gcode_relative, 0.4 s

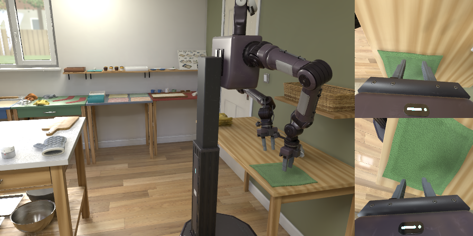R 220 -303 81, 3 10 -99, 90 42 7, 42. L 254 -77 90, 4 -29 -96, 100 0 4, 42. Base. Camera -589 -1359 676, 21 94 -27, 98 -22 0

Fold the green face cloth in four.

T1 G91 G1 X18.4 Y-13.5 Z-4.6 A1.6 B3.3 C-15.8 S41.7
T2 G91 G1 X-0.9 Y-39.5 Z-11.4 A-0.6 B1.3 C-0.5 S41.9
